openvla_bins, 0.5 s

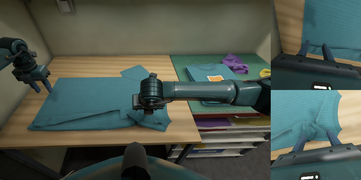R 45 76 564, 1 36 93, 100 -2 0, 70. L -415 -1 602, 0 69 72, 100 -1 2, 45. Base. Head 0 46. Camera 1362, 0 -70 -72

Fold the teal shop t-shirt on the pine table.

102 164 145 176 128 128 169 128 128 128 128 128 128 103 128 128 128 128 128
